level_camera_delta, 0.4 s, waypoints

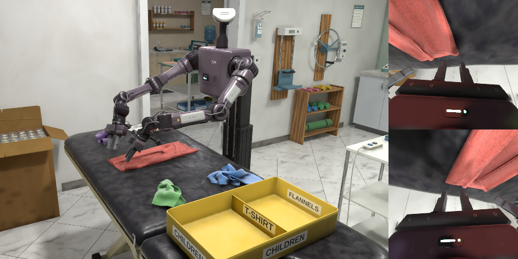R -423 666 1729, -18 83 -52, 91 -6 -40, 31. L -316 666 1590, -55 83 -3, 16 6 -99, 31. Base. Camera 1576, 0 31 95, 100 -2 0

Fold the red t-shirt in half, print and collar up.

R491549492500500500500 L486548500500501501500 B500500500
